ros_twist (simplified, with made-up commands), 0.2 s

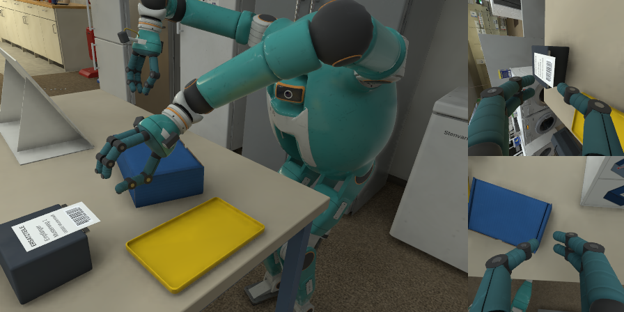R 527 -145 193, 24 15 -96, 33 -94 -7, 22, tips 0 -20 145, 12 19 147, -12 19 147. L 676 188 126, 83 23 -51, -49 -12 -86, 35, tips 0 26 145, 12 -26 146, -12 -25 146. Base. Camera 767 733 443, -48 -76 -45, -86 50 7

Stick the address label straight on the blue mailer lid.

right_twist: {linear: {x: 0.000, y: 0.000, z: 0.000}, angular: {x: 0.00, y: 0.00, z: 0.00}}
right_gripper: {position: 0.022}
right_thumb: {thumb_x: 0.000, thumb_y: 0.000, thumb_z: 0.000}
right_index: {index_x: 0.000, index_y: 0.000, index_z: 0.000}
right_middle: {middle_x: 0.000, middle_y: 0.000, middle_z: 0.000}
left_twist: {linear: {x: 0.076, y: 0.018, z: -0.083}, angular: {x: 0.00, y: 0.00, z: 0.00}}
left_gripper: {position: 0.035}
left_thumb: {thumb_x: 0.000, thumb_y: 0.000, thumb_z: 0.000}
left_index: {index_x: 0.000, index_y: 0.000, index_z: 0.000}
left_middle: {middle_x: 0.000, middle_y: 0.000, middle_z: 0.000}
cmd_vel: {linear: {x: 0.000, y: 0.000}, angular: {z: 0.00}}
